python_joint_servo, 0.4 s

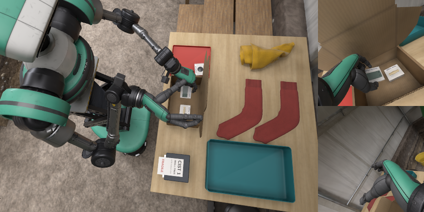R joints 34 19 -27 137 -22 -86 123, 518 -134 465, 90 44 -7, 44 -90 -1, 96, tips 15 -12 123, 21 106 124, 4 106 125, -13 107 122, -28 104 102. L joints 36 28 -46 108 23 -75 56, 505 33 119, -1 -26 -96, -100 1 0, 33, tips 15 -14 124, 15 -79 125, 6 -45 63, -10 -42 56, -22 -42 51. Torso joints 296. Base. Camera 502 -318 996, -13 28 -95, 99 12 -10
right.servo_j([0.594, 0.335, -0.476, 2.395, -0.390, -1.493, 2.142])
right.gripper.move(0.096)
right.move_thumb(0.015, -0.012, 0.123)
right.move_index(0.021, 0.106, 0.124)
right.move_middle(0.004, 0.106, 0.125)
right.move_ring(-0.013, 0.107, 0.122)
right.move_little(-0.028, 0.104, 0.102)
left.servo_j([0.631, 0.480, -0.797, 1.887, 0.403, -1.305, 0.975])
left.gripper.move(0.033)
left.move_thumb(0.015, -0.014, 0.124)
left.move_index(0.015, -0.079, 0.125)
left.move_middle(0.006, -0.045, 0.063)
left.move_ring(-0.010, -0.042, 0.056)
left.move_little(-0.022, -0.042, 0.051)
torso.move(0.296)
base.move(0.000, 0.000, 0.000)

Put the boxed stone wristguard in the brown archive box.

left.servo_j([0.583, 0.435, -0.885, 1.760, 0.252, -1.224, 0.988])
left.gripper.move(0.017)
left.move_thumb(0.016, -0.029, 0.122)
left.move_index(0.016, -0.064, 0.123)
left.move_middle(0.006, -0.045, 0.062)
left.move_ring(-0.010, -0.043, 0.055)
left.move_little(-0.021, -0.041, 0.052)
